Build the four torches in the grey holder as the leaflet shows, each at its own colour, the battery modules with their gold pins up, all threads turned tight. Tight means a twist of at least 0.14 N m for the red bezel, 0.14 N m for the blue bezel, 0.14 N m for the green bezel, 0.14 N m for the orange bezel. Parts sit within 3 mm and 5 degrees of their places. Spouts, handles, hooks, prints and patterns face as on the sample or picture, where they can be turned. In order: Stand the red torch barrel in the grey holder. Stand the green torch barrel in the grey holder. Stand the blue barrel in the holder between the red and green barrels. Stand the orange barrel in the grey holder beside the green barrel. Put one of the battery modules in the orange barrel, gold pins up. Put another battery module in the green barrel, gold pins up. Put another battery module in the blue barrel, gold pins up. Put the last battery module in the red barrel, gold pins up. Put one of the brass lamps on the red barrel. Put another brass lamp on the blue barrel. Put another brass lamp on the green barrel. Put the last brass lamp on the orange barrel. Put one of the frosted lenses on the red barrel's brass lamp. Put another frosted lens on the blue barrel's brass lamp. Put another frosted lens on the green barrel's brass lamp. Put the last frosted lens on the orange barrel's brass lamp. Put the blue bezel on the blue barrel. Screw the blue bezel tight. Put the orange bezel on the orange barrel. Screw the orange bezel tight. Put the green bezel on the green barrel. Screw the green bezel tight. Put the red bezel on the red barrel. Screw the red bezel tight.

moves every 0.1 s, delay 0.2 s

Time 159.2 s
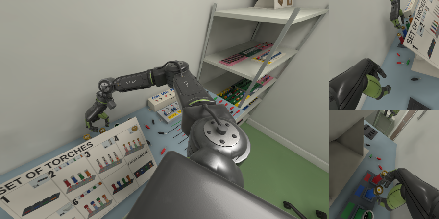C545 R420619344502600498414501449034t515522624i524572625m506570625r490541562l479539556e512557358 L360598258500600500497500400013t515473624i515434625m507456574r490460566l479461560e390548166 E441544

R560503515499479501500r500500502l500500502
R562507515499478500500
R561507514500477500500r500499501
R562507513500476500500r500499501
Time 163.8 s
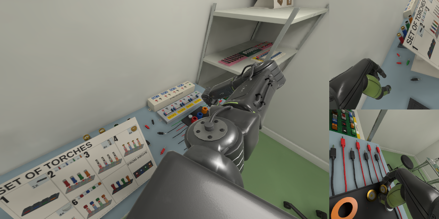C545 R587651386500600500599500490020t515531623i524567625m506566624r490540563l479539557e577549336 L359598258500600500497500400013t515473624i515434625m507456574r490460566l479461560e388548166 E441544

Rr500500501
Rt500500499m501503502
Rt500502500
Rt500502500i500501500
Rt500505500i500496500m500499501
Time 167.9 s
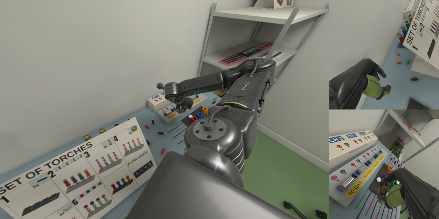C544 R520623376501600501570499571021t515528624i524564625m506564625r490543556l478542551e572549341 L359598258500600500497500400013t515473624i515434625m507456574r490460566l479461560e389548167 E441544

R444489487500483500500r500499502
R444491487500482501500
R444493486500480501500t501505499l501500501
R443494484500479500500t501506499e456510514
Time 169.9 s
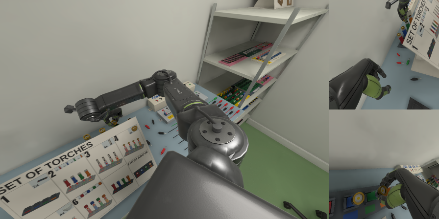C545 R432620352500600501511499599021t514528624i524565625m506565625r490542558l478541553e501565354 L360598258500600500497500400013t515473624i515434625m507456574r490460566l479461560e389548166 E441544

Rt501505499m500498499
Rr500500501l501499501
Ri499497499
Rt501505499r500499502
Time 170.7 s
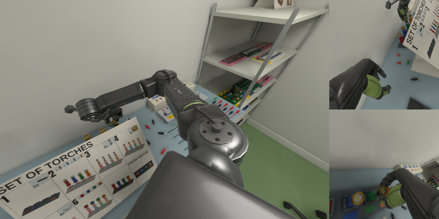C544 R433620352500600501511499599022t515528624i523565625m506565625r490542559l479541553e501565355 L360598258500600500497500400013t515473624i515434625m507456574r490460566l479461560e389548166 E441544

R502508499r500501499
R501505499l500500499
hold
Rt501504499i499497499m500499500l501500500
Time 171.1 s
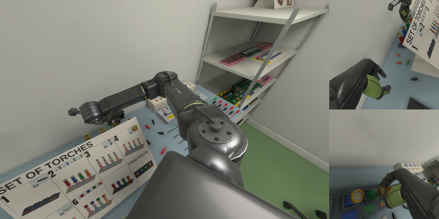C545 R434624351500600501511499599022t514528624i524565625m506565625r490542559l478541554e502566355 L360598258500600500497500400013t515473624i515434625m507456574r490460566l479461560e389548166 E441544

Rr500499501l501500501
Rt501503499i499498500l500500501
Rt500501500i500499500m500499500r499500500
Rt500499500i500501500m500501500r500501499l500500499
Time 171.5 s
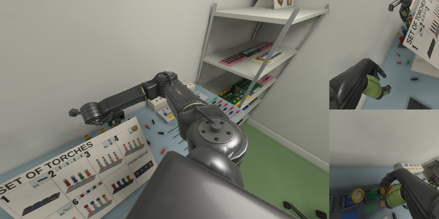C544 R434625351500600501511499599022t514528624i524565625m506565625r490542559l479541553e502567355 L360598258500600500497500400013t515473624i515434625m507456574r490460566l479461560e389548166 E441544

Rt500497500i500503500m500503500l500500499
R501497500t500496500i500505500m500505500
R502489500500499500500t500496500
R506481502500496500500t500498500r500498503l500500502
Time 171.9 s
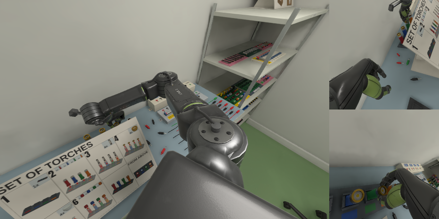C544 R434625351500600501511499599025t514526624i524566625m506566625r490542558l478541553e502567355 L360598258500600500497500400013t515473624i515434625m507456574r490460566l479461560e389548166 E441544

R521480509499486500500r500498504l500500503
R538483516499477500500r499499502l500500503
R551488520500477500500t501500500r500500502l500500503
R556493522500483500500r500500502
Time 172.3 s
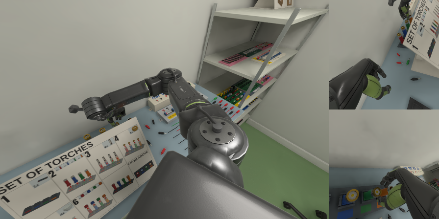C544 R438619353500600500501500600032t514523624i524570626m506570626r491541561l478541555e510563357 L360598258500600500497500400013t515473624i515434625m507456574r490460566l479461560e390548166 E441544

R558499521499497500500
R557504519500511500500r500500502l501500501
R555507517500523500500r500500503l501498502
R554510516500532500500
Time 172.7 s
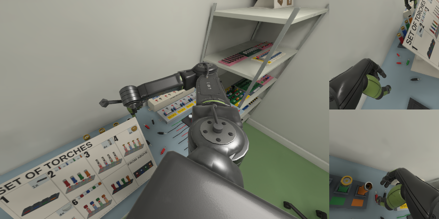C545 R461616362500600500478500598032t515523624i524570626m506570626r490541563l478541557e541558356 L359598258500600500497500400013t515473624i515434625m507456574r490460566l479461560e389548166 E441544

R553511514500536499500l500499501
R554511513500536499500
R556510513501534500500
R558509514501530500500
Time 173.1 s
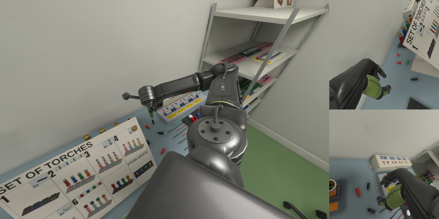C544 R485620370500600500521500598032t515523624i524570626m506570626r490541566l479539559e556556351 L359598258500600500497500400013t515473624i515434625m507456574r490460566l479461560e389548166 E441544

R559509514500527499500
R559509514500524499500
R558510514500523500500e524495483
R558511514500523500500
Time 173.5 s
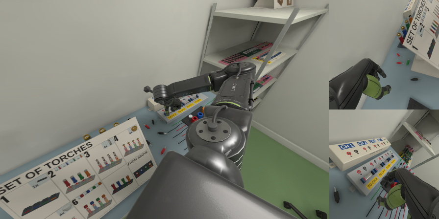C545 R510625376500600500563500577032t515523624i524570626m506570626r490541566l478539560e567553345 L359598258500600500497500400013t515473624i515434625m507456574r490460566l479461560e389548166 E441544

R557512514500524500500
R558512514500526499500
R557511514500529499500
R557511513500531500500
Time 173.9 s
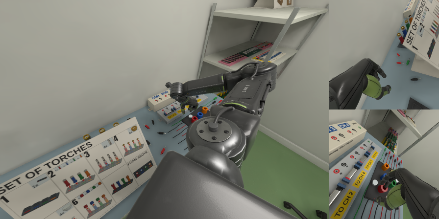C544 R536631383499600500587501550032t515523624i524570626m506570626r490541566l478539560e576550337 L359598258500600500497500400013t515473624i515434625m507456574r490460566l479461560e389548166 E441544

R556510512500533500500e500505501
R554508511500535499500e497506503
R548507510501534499500e492506508
R543506509501530499500e489507511
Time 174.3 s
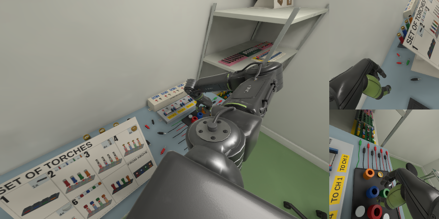C545 R562636389499600500600501504032t515523624i524570626m506570626r490541566l478539560e578550336 L359598258500600500497500400013t515473624i515434625m507456574r490460566l479461560e389548166 E441544

R531506506500522500500
R518507503500513500500
R508504500500506499500
R503500499 L500499498
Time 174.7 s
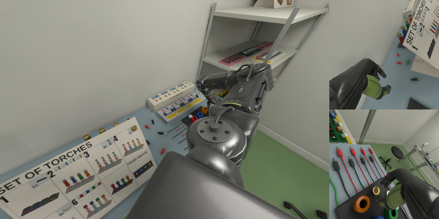C545 R580640393499600500592501461033t515523624i524570626m506570626r490541566l478539560e574552339 L359598258500600500497500400013t515473624i515434625m507456574r490460566l479461560e388548166 E441544

hold
hold
hold
hold
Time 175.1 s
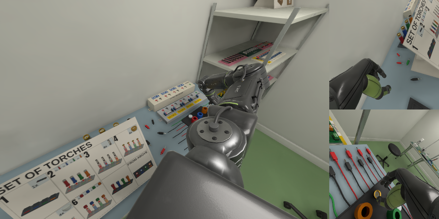C545 R582641394500600500590500456033t515523624i524570626m506570626r490541566l478539560e572553341 L359598258500600500497500400013t515473624i515434625m507456574r490460566l479461560e389548166 E441544

R500499499
R499499499
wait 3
R500509496
R499519494
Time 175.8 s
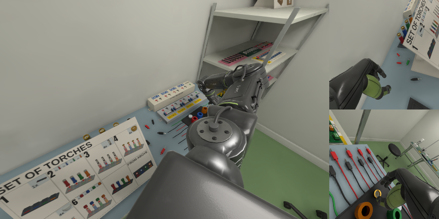C545 R582641394500600500590500456033t515523624i524570626m506570626r490541566l478539560e572553341 L359598258500600500497500400013t515473624i515434625m507456574r490460566l479461560e389548166 E441544

R499521496
R499517498
R501509499
hold
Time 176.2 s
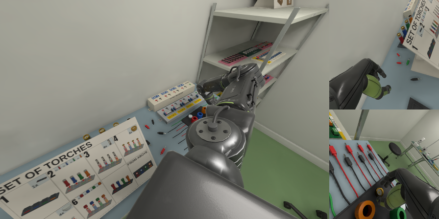C545 R581648393500600500590500456033t515523624i524570626m506570626r490541566l478539560e569554343 L359598258500600500497500400013t515473624i515434625m507456574r490460566l479461560e388548166 E441544

hold
hold
hold
hold
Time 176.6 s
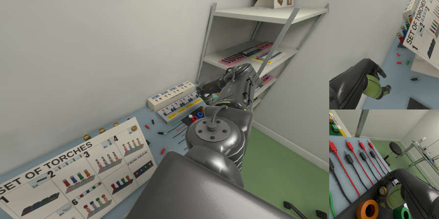C545 R582651393500600500590500456033t515522624i524570626m506570626r490541566l478539560e567555344 L359598258500600500497500400013t515473624i515434625m507456574r490460566l479461560e389548166 E441544

Rt500505500i500495500m500495500
hold
Rt500505500i500495500m500495500
Rt500504499m500498499
Rt501513497i499494498m500495498r500500498l501501498
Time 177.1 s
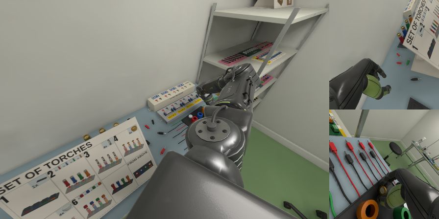C545 R582651393500600500590500456026t515526625i524567626m506567626r490541566l478539560e567555344 L359598258500600500497500400013t515473624i515434625m507456574r490460566l479461560e389548166 E441544

R500498498t502520494i498490497m500491496r500500497
R500494499t502517495m500492497l501500497
R500488499i499490497r500500497l500500498
R500483499t501514496i499491497m500494498r500500497l500500498
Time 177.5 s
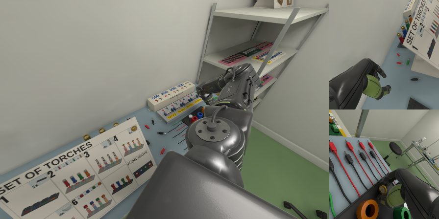C545 R582651392500600500590500456020t515529624i524565625m506564625r490541564l479540558e567555344 L359598258500600500497500400013t515473624i515434625m507456574r490460566l479461560e389548166 E441544

R500481498t501512497i499491498r500500497l500500498
R501487498t501511497i499493498m500495498r500500497l500501498
Rt501510497l500501498
R500499499t501509498i499494499m500496499r500501497l500501498
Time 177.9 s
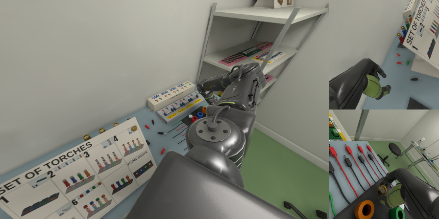C545 R582645393500600500590500456020t515529624i524565625m506564625r490540561l479540555e571553342 L359598258500600500497500400013t515473624i515434625m507456574r490460566l479461560e389548166 E441544

Rt501508498i499495499m500497499l500501498
R499498498501501500500l500501498
R493491495501503500500t501507498r499501499
R485485492500507500500i499496499m500498500
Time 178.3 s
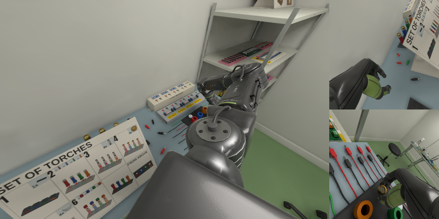C545 R581644393500600500590500456021t515528624i524565626m507564625r491541558l478541552e571553341 L359598258500600500497500400013t515473624i515434625m507456574r490460566l479461560e389548166 E441544

R470483486500513500500t501506499
R456484481500518500500t501507498r500501500
R448485480500521500500i499495499m499497499
R443486480500522500500t501507499
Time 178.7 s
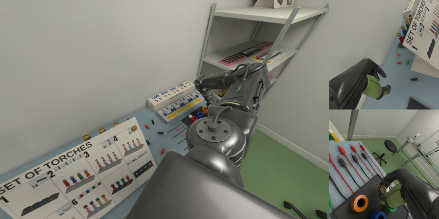C545 R574639389500600501584500446021t515528624i524565626m507564625r490542557l478542551e572552340 L359598258500600500497500400013t515473624i515434625m507456574r490460566l479461560e388548166 E441544

R442488482500522500500t501507499
R441488485499522500500t501508498i499494498
R441488486499521501500t501508498i499495498r500500499
R441489487500520501500t501506499i499496499
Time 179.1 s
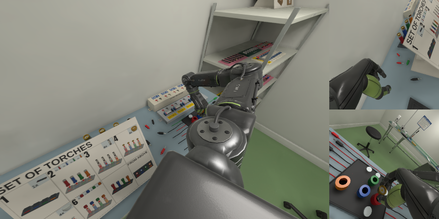C545 R550634381501600501563500422021t515528624i524565626m506564625r490543557l478542551e569553344 L359598258500600500497500400013t515473624i515434625m507456574r490460566l479461560e389548166 E441544

R442489487500520500500r500500501l500500501
R441488486500519500500t501507499i499495499r500500501
R442487486500518500500
R442486486500518500500t501506499i499496499m501498499e477500511
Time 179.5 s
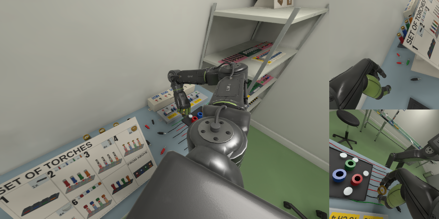C545 R524629376500600500535500406021t515528624i524565626m506564625r490543556l478542551e560556349 L359598258500600500497500400013t515473624i515434625m507456574r490460566l479461560e389548166 E441544

R443486485500519501500t501504499m501499499r500500501l501499501e477498510
R442486485501519501500t500503499i500497499r500499502e476498509
R443487485501519500500t500503499m500499500r500499502l501499502
R443488486500519500500t500505499r500499502
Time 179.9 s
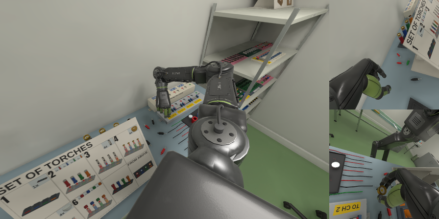C545 R498624370500600500508500400022t515528625i524565626m506564625r490542558l478541552e550556353 L359598258500600500497500400013t515473624i515434625m507456574r490460566l479461560e389548166 E441544

R442490488500519501500t501508498i499496499m500498499r500500501
R441492489500518501500t501509498i499495499m500497499r500501499l500500499
R444495491501517500500r500501498l500501498
R449499492501516500500t501509498i499494498m500497499r500501497
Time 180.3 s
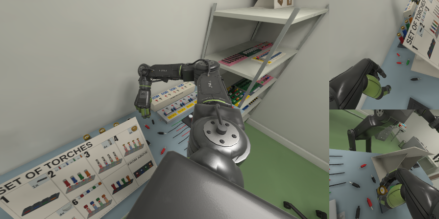C545 R472619365500600500479500402022t515528624i524565625m506564625r490541560l479540554e538556357 L359598258500600500497500400013t515473624i515434625m507456574r490460566l479461560e389548166 E441544

R465505494500511501500l500501498
R480509497500506501500
R493507499501503501500
Rr499501499
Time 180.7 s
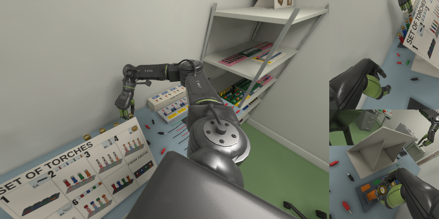C545 R451619362501600500458500409021t515528624i524565625m506564625r490543557l478541552e525557358 L360598258500600500497500400013t515473624i515434625m507456574r490460566l479461560e390548166 E441544

Rt501510498m500496499
hold
hold
hold
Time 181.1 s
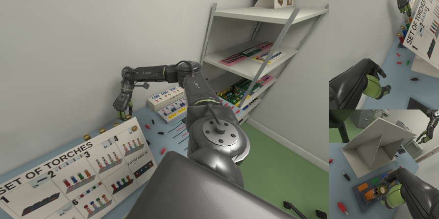C545 R449621362500600500456500410021t515528624i524565625m506564625r490543556l478542551e524558358 L360598258500600500497500400013t515473624i515434625m507456574r490460566l479461560e389548166 E441544

R501503499t501507498i499495499m500498499
R502508499i499496499r500499500l500500501
R502508499t501506498r500499501
R501506499t501506499l501499501
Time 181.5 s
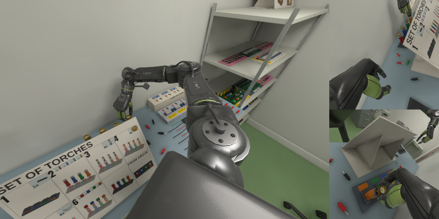C545 R449622362500600500456500410021t515528624i524565625m507564625r490543556l478542551e524558358 L360598258500600500497500400013t515473624i515434625m507456574r490460566l479461560e389548166 E441544

Rt501509498i499494499m500497499
R501501499500500500500t501512497i499493498m500497499l501500500
Rt501513497r500501499l500501499
Rt501512497
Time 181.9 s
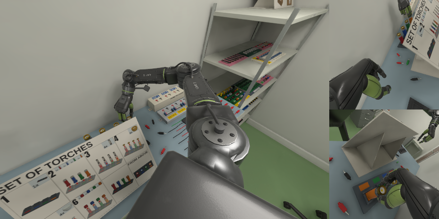C544 R449624362500600500456500410021t516528624i524565625m506563624r490542557l479541552e524559358 L359598258500600500497500400013t515473624i515434625m507456574r490460566l479461560e389548166 E441544

Rt500509498i499495499m500498500
Rt500503500i500498500m500499500r500499500
Rt500499500i500501500m500501500r500499501l500499501
Rt500497500i500503500m500503500
R501499499t500496500i500504500m500505501
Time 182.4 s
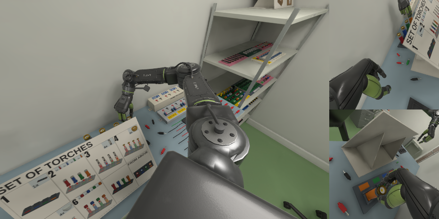C544 R449624362499600500456500410021t515527624i524565625m506563624r490543557l478542551e524559358 L359598258500600500497500400013t515473624i515434625m507456574r490460566l479461560e389548166 E441544

R502490499m500505501
R507480499500501500500i500503500e506490501
R523480499500503500500m500502500r500499504l500500502
R541487500500506500500m500502501l500500503
